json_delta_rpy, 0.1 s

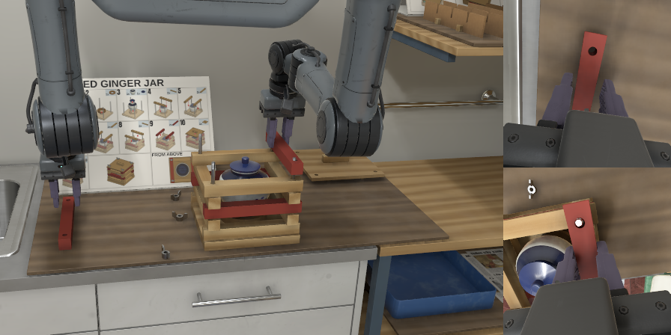R 455 -126 202, 17 4 -99, 26 -97 0, 25. L 382 359 56, 16 4 -99, 26 -97 0, 36. Base. Camera -885 -87 680, 92 1 -38, 3 -100 4

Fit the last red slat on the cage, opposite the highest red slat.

{"right": {"position": {"x": -0.1, "y": 0.0, "z": -5.0}, "grip": 0.00}, "left": {"position": {"x": 0.4, "y": 0.1, "z": -7.1}, "rotation": {"roll": 0.0, "pitch": 0.1, "yaw": 0.3}}}
